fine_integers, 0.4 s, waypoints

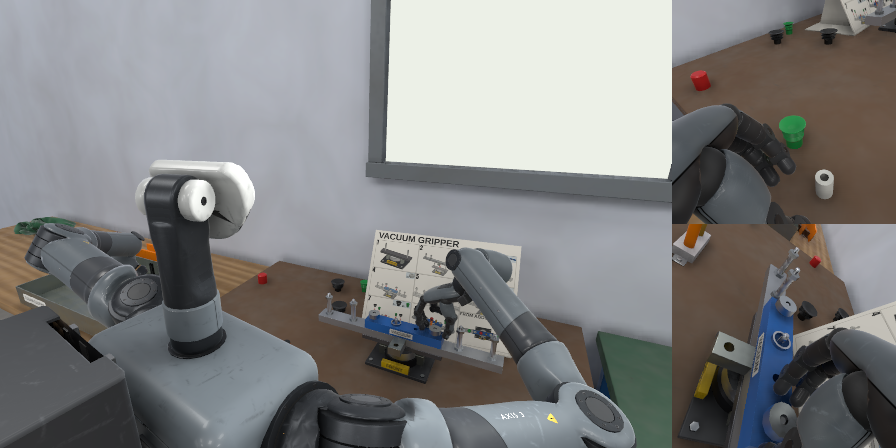R 601 -107 124, 2 0 -100, 16 99 1, 43, tips 17 17 123, 26 77 124, 6 77 124, -13 40 66. L 325 613 54, -12 -47 -87, -96 27 -1, 37, tips 17 -20 123, 26 -73 125, 6 -73 124, -13 -40 67. Base. Camera -158 -370 648, 76 56 -31, 59 -81 -1
60101,-10721,12367,2586,31159,60,4298,1721,1727,12319,2626,7668,12445,560,7681,12416,-1311,4024,6626,32548,61303,5406,16307,-21657,4332,3701,1713,-1968,12328,2592,-7313,12458,560,-7325,12446,-1310,-4020,6694,0,0,0

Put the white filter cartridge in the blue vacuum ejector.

60029,-10487,12389,-9184,29921,162,4287,1713,1707,12312,2652,7720,12512,560,7730,12425,-1337,4086,6571,32561,61341,5367,16303,-21649,4340,3683,1723,-1955,12328,2600,-7296,12494,560,-7310,12479,-1311,-4020,6719,-1,0,5
